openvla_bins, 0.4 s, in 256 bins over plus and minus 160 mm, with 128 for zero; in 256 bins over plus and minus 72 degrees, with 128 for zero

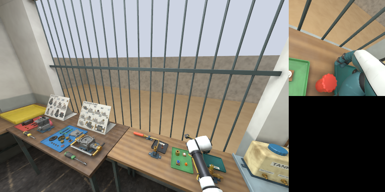R 411 431 718, 0 94 35, 68 -26 69, 78, tips 15 2 125, 24 93 126, 6 96 125, -10 41 66, -22 39 59. Base. Camera 735, 0 -94 -35

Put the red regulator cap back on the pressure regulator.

128 142 133 128 128 128 151 128 134 128 128 120 128 128 121 128 128 128 128 128 128 128 128 128 128
